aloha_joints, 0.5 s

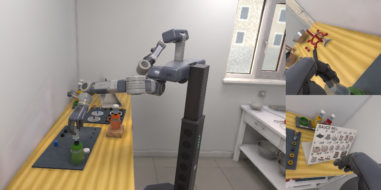R joints -36 103 47 110 -80 -115 -67, 416 -264 402, 0 0 -100, 100 0 0, 96, tips 15 -12 123, 21 106 124, 4 106 125, -13 107 122, -28 104 102. L joints 94 103 -103 90 67 -84 104, 320 630 194, 0 0 -100, 25 -97 0, 26, tips 15 -26 124, 24 -67 125, 7 -67 125, -10 -43 56, -22 -42 51. Torso joints 638. Base. Camera -497 1353 739, 48 -83 -30, -85 -52 6
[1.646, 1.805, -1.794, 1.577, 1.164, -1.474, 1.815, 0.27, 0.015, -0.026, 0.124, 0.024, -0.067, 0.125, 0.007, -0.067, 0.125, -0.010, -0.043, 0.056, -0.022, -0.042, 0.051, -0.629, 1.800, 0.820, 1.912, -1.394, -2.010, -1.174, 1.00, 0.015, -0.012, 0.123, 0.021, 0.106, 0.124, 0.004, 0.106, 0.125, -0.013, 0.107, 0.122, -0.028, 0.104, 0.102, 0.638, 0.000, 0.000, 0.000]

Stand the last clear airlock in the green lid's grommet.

[1.639, 1.781, -1.835, 1.586, 1.138, -1.448, 1.850, 0.12, 0.018, -0.056, 0.113, 0.022, -0.051, 0.120, 0.006, -0.052, 0.119, -0.010, -0.044, 0.055, -0.022, -0.042, 0.051, -0.630, 1.798, 0.821, 1.915, -1.394, -2.010, -1.175, 1.00, 0.015, -0.012, 0.123, 0.021, 0.106, 0.124, 0.004, 0.106, 0.125, -0.013, 0.107, 0.122, -0.028, 0.104, 0.102, 0.639, 0.000, 0.000, 0.000]
